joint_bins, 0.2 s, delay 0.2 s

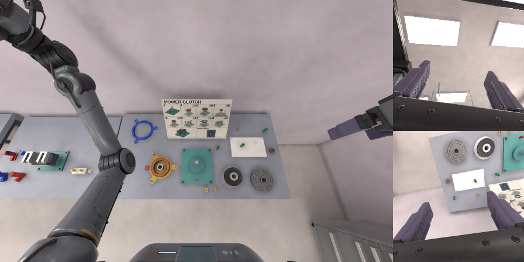R joints 4 135 8 120 -74 44 128, 348 -420 578, 0 0 -100, 0 100 0, 94. L joints 44 5 17 90 4 52 16, 528 431 839, -15 15 98, -5 99 -16, 94. Torso joints 642. Base. Head 0 67. Camera 218 0 901, 39 0 -92, 0 -100 0

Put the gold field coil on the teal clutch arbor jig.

128 128 128 128 128 128 128 255 119 158 115 135 104 119 136 255 128 128 128 128 128 128
